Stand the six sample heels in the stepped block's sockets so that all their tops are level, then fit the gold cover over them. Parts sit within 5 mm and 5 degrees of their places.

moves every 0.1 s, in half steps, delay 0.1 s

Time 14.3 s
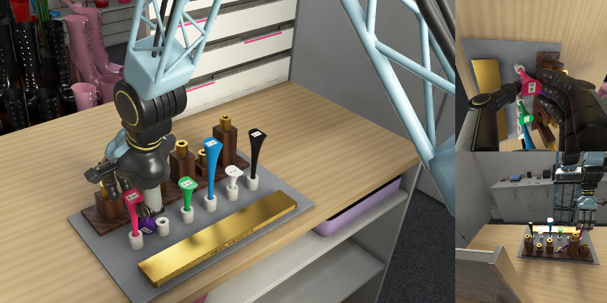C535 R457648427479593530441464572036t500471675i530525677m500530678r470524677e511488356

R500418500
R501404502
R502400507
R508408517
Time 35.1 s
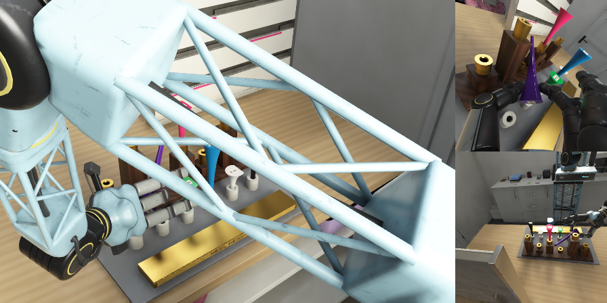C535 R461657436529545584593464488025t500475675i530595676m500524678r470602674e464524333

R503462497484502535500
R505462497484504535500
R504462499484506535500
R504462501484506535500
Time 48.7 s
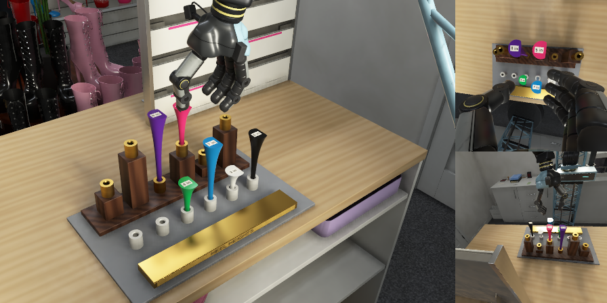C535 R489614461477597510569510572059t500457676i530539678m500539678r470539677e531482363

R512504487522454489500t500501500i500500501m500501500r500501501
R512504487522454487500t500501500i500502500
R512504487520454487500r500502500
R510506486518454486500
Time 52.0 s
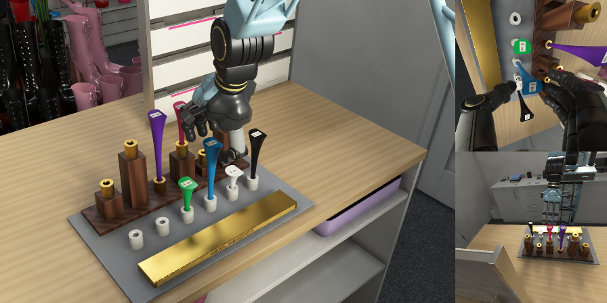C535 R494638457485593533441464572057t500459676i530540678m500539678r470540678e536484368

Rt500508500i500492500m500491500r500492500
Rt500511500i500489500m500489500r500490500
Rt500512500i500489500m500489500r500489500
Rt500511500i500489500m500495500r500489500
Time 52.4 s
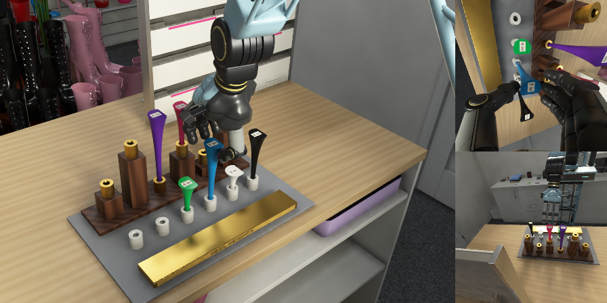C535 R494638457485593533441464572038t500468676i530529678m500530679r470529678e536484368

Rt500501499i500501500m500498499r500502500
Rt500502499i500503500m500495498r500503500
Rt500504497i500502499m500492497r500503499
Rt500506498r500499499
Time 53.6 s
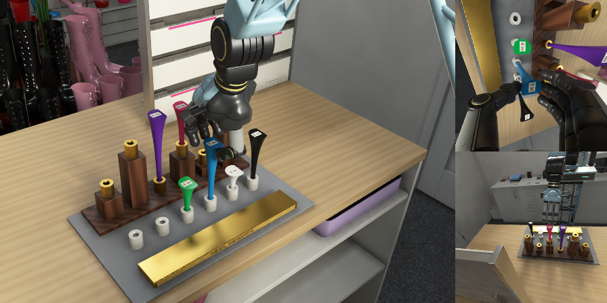C535 R494637457485593533441464572037t500470675i530525677m500530678r470525677e537483367

R500440500
R499436502
R490440512
R483450524
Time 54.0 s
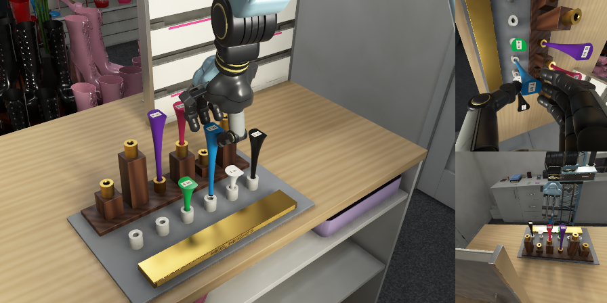C535 R494625458484593533441464572037t500470675i530525677m500531678r470525677e540479361

R477460539
R480466549
R500472554
R518480555
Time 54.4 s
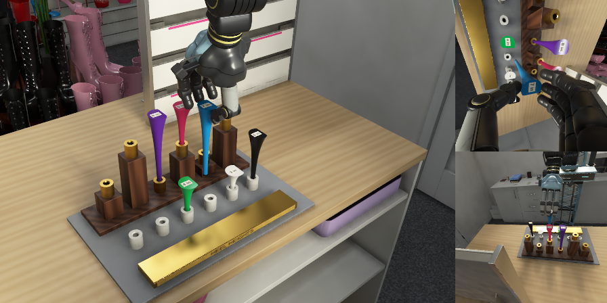C535 R490617466485593533441465573037t500470675i530525677m500531678r470525677e539480363

R528488556
R523496558
R506502562
R485504560
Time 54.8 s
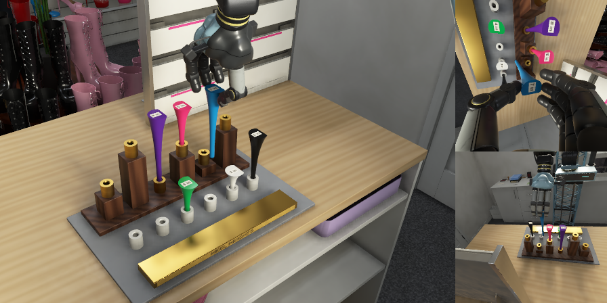C535 R495615478485593533441465573037t500470675i530525677m500531678r470525677e542484370

R475510553
R472514542
R480516528
R488516513
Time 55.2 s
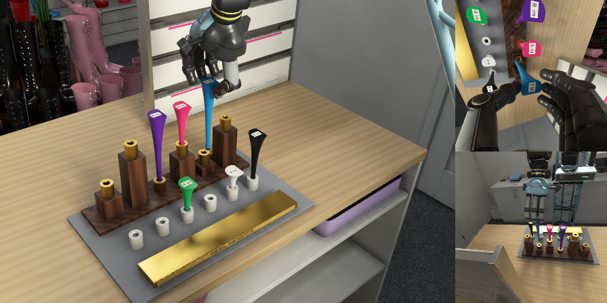C535 R490617488485593532441465573037t500470675i530525677m500531678r470525677e538490377

hold
R500502500
hold
hold
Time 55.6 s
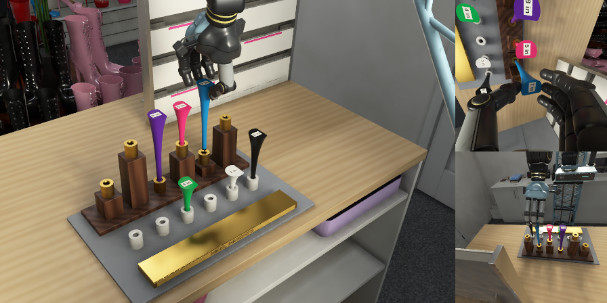C535 R489619489485593533441465573037t500470675i530525677m500531678r470525677e538491378

hold
R500502500
R501504498
R501506498
R500506500
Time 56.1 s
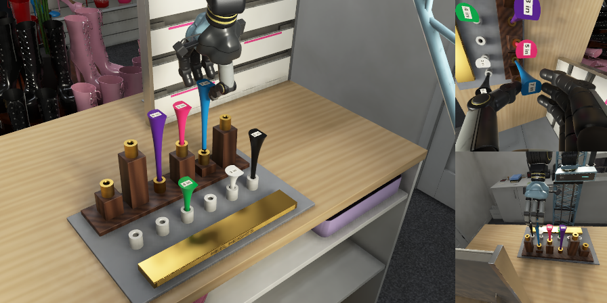C535 R489620489485593533441465573037t500470675i530525677m500531678r470525677e537491378

R500508500
R500510500
R500512500
R500512500
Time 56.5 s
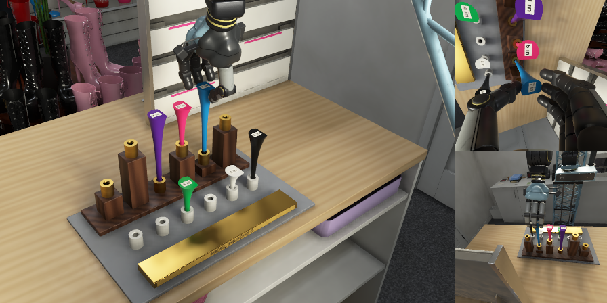C535 R489621489485593533441464573037t500470675i530525677m500531678r470525677e537492379

R500512500
R502510501
R502510501499498502500
R502512501
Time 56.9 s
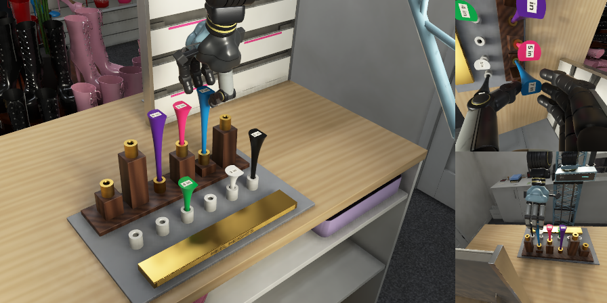C535 R489624489484593533441464572037t500470675i530525677m500531678r470525677e537493380

R502512501
R498512499
R499510498
R501512498
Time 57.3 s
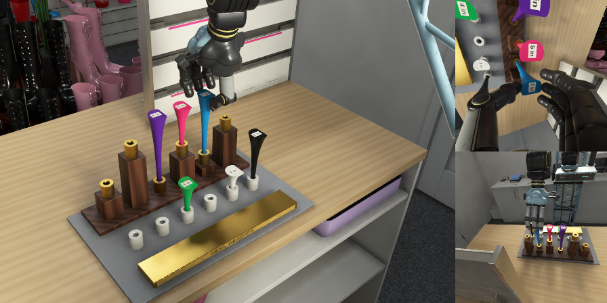C535 R489626489484593533441464572037t500470675i530525677m500531679r470525677e537494381

R502510501
hold
hold
hold
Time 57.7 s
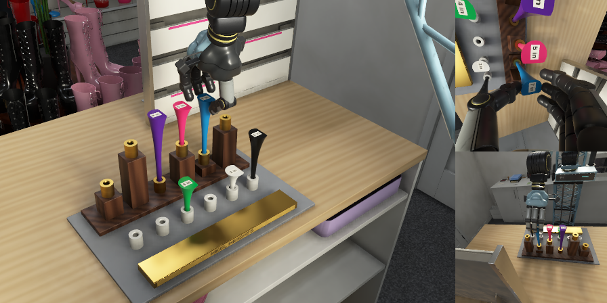C535 R490628489484593533441464572037t500470675i530525677m500531679r470525677e537495382

Rt500504499m500492498
Rt500502499m500497499
Rt500499500m500501500
Ri500501500r500501500
Rt500499500i500502500m500501500r500502500
Rt500499500
Rt500497500i500503500m500503500r500503500
Rt500493500i500508501m500506500r500508501
Rt500493500i500509501r500509501
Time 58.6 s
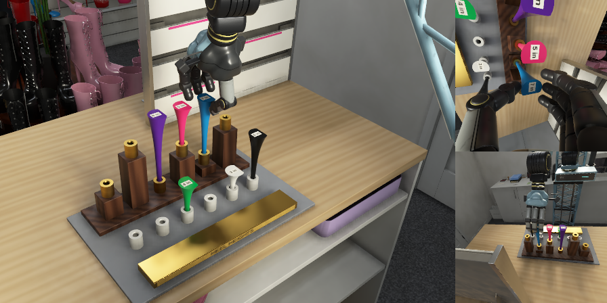C535 R490628489483593533441464572044t500467676i530528677m500534679r470528677e537495382

Ri500508501m500503500r500508501
Rm500500499
hold
hold
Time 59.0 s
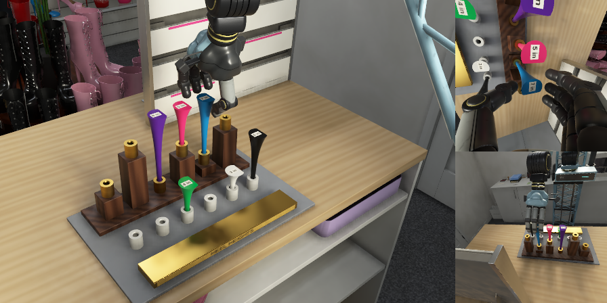C535 R490628489483593533441464572053t500461676i530536678m500537678r470537678e537495382

Ri500501500
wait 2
R509478490t500497500i500502500m500502500r500503500
R520458479
R540446468t500498500i500502500r500502500
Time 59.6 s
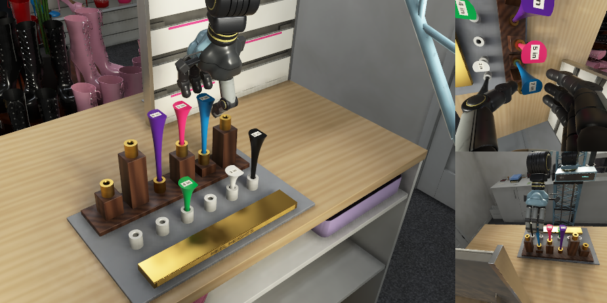C535 R491625488483593533441464572055t500460676i530538678m500538678r470538678e539491379

R561456459
R582474452498500501500
R592490446
R589510450
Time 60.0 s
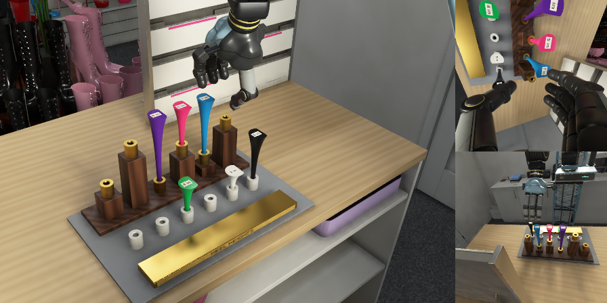C535 R504618479483593533441464572057t500459676i530539678m500539678r470539678e550482370

R577528461
R560544479498500501500
R547552494
R530556504
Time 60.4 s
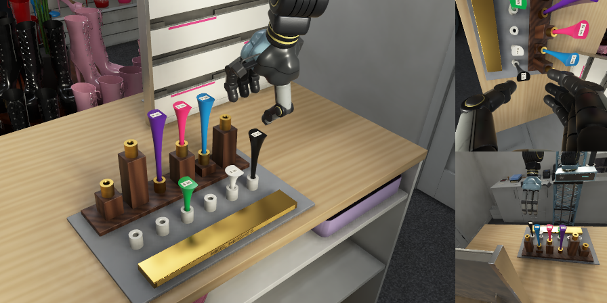C535 R519624472482593532441464572057t500459676i530539678m500539678r470539678e558481371

R514552510
R501538511
R498524508
R499510504
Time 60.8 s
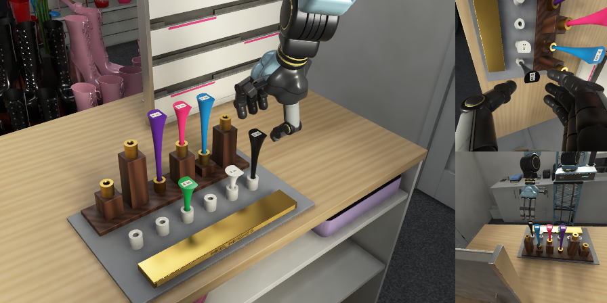C535 R521634474482593532441464572057t500459676i530539678m500539678r470539678e559486377

hold
hold
hold
hold
R496514505
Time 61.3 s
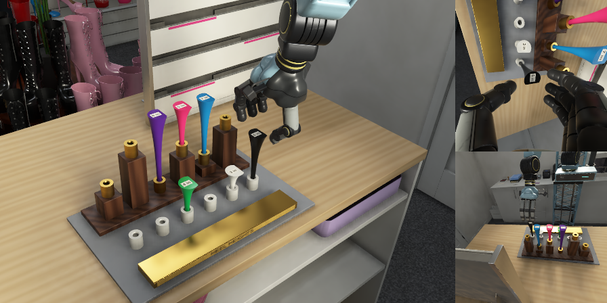C535 R521634475482593532441464572057t500459676i530539678m500539678r470539678e559486378

R493528511
R492538514
R492536512
R496530507
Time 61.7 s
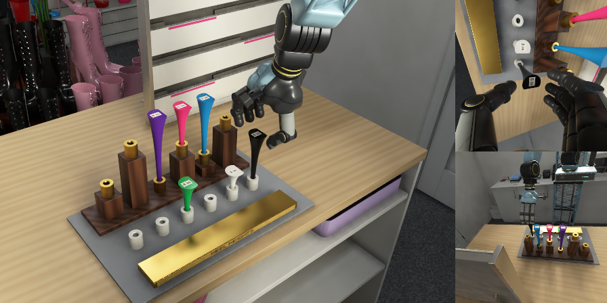C535 R520641477482593532441464572057t500459676i530539678m500539678r470539678e557490383

R496522507
hold
R499502502
hold
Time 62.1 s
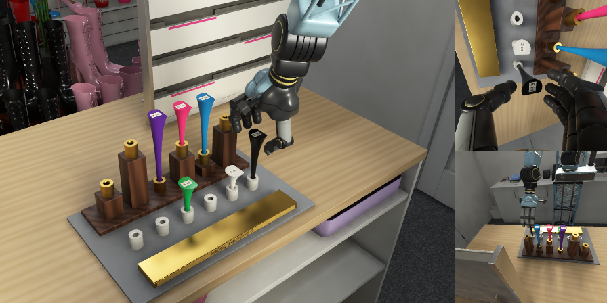C535 R519644478482593532441464572057t500459676i530539678m500539678r470539678e557492385

Rt500503500i500497500m500497500r500496500
Rt500507500i500493500m500493500r500493500
Rt500510500i500490500m500490500r500490500
R500500500t500511500i500489500m500489500r500489500
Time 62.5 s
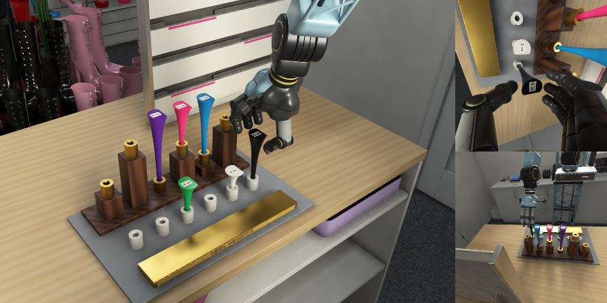C535 R519644478482593532441464572045t500464676i530533678m500533678r470533678e557492385

Rt500511500i500489500m500489500r500489500
Rt500501500i500501500m500501500r500500499
Rt500502499i500502500m500498499r500502500
Rt500504498i500501499m500496498r500501499
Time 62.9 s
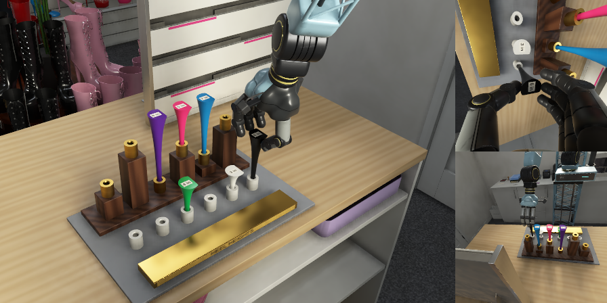C535 R519644478482593532441464572039t500469676i530528678m500531678r470527678e557492385

Rt500505498
Rt500507498i500496499m500493498r500496499
Rr500497500
Ri500498500
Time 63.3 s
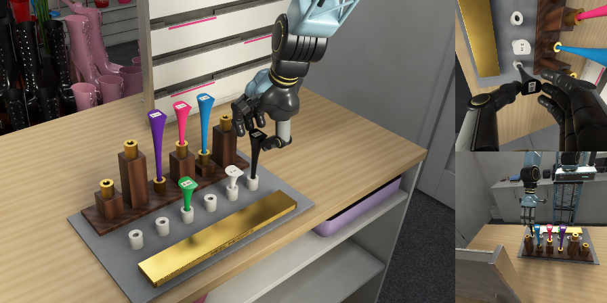C535 R519644478482593532441464572037t500470675i530525677m500531678r470524677e557492385

Rm500492499
R500488500i500499500
R500466500
R500444500
R500430500
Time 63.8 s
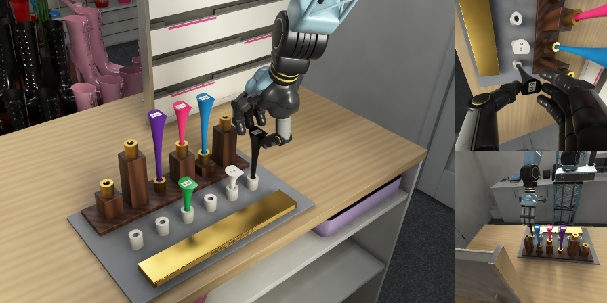C535 R519640478482593532441464572037t500470675i530524677m500531679r470524677e557489381

R492428506
R479432517
R462440517
R446450508
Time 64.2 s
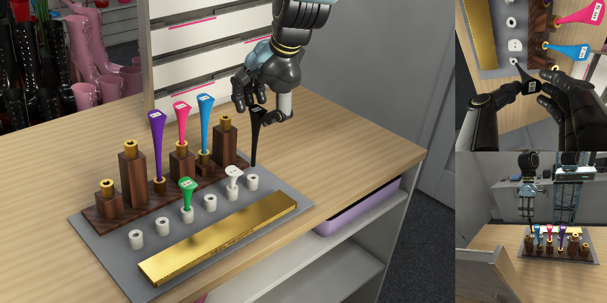C535 R515624480482593532441464572037t500470675i530524677m500531679r470524677e556485375

R432458490
R419466469
R413478453
R412484443
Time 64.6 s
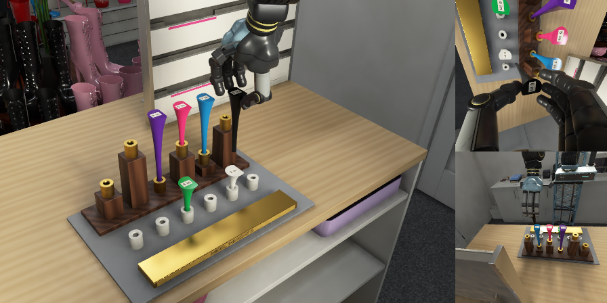C535 R502617477482593532441464572037t500470675i530524677m500531679r470524677e547482369

R413488439t500506499m500491498r500499500
R416490437
R414494437
R414496437
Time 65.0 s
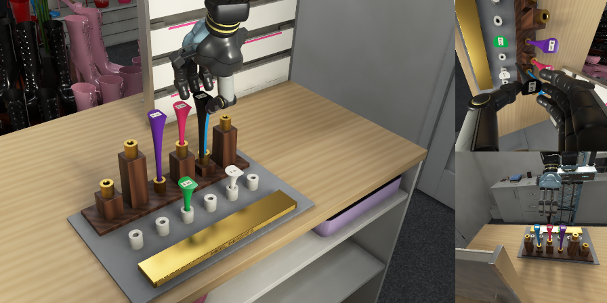C535 R484615464482593532441464572037t500471675i530524677m500531679r470523677e537479361

R413496439
R415498439
R412500443
R409500448
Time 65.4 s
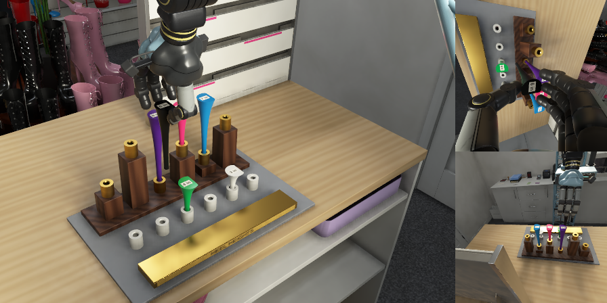C535 R466615452482593532441464572037t500471676i530524677m500531679r470523677e528479354

R405500461
R408502479
R421508499
R440514515
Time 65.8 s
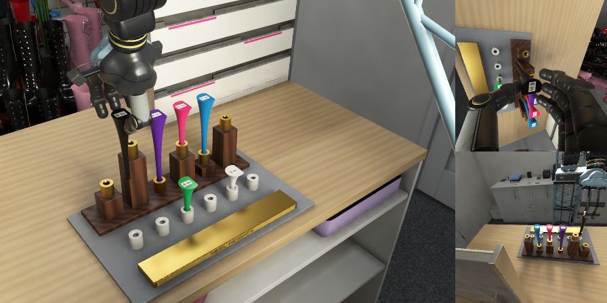C535 R447615445482593532441464572037t500471676i530524677m500531679r470523677e517483352

R461516522
R478516519i500499500m500490497
R491512510
hold
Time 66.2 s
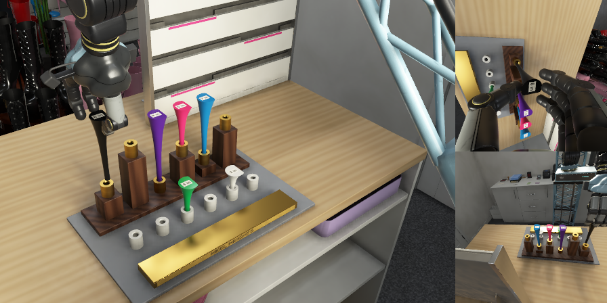C535 R440619449482593531441464573036t500471676i530523677m500530678r470523677e512487355

hold
hold
hold
hold
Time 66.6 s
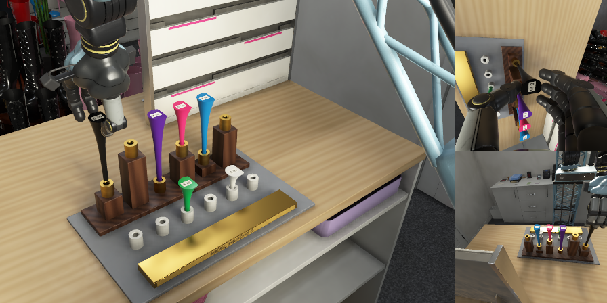C535 R440619449482593532441464572036t500470676i530523677m500530678r470523677e512487355

hold
R501502496
R501506496
R501508498
R500510500
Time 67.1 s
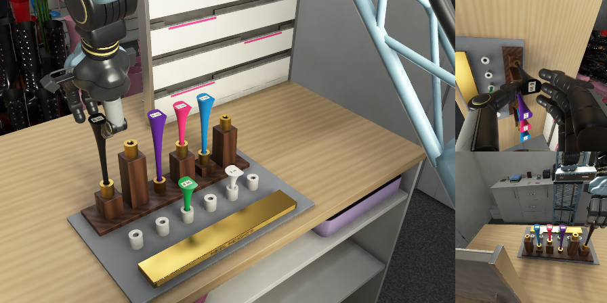C535 R440620448482593532441464572036t500470676i530523677m500530678r470523677e512487355

R500510500
R502512501
R502512501
R501512502498498499500
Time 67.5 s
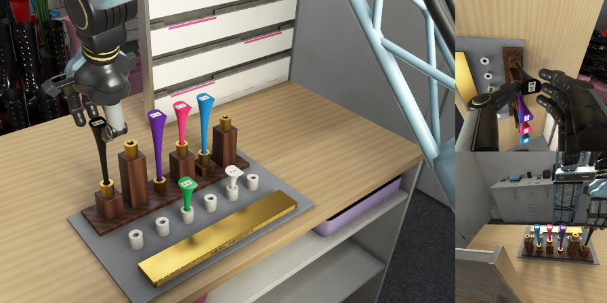C535 R440622448482593532441464572036t500470676i530523677m500530678r470523677e511488356

R501512502
R501512502498498501500
R500512500
R500510500
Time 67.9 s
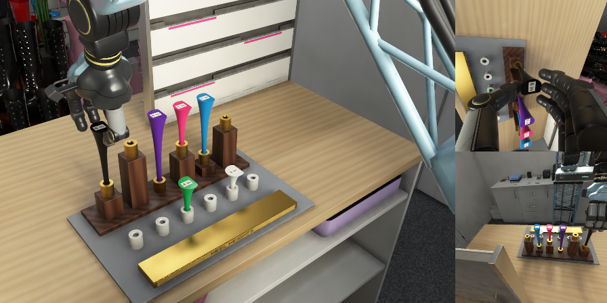C535 R440625449481594530440465572036t500470676i530523677m500530678r470523677e512489358

R500510500
R500510500
R502512501
R502510501
